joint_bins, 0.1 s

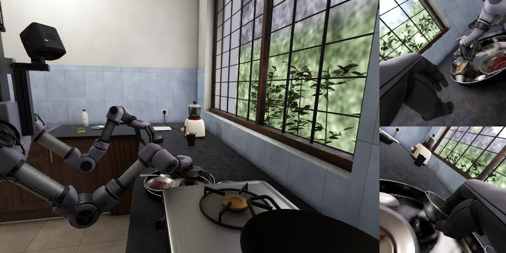R joints 36 -1 94 35 -73 -29, 683 -144 51, 38 29 -88, 70 54 48, 0, tips 14 39 124, 21 53 126, 5 53 125, -12 41 58, -27 38 53. L joints 42 -5 111 36 -103 -21, 594 112 153, 25 -28 -93, -62 69 -38, 29, tips 15 -25 124, 22 -69 125, 5 -69 125, -13 -69 121, -33 -70 110. Torso joints 304. Base. Camera 274 -980 454, 46 87 -19, 88 -47 1

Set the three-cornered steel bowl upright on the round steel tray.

131 129 133 122 124 137 0 128 128 128 128 128 128 128 128 128 128 129 127 128 128 128 128 128 128 128 128 128 77 128 128 128 128 128 128 128 128 128 128 128 128 128 128 128 128 128 128 128
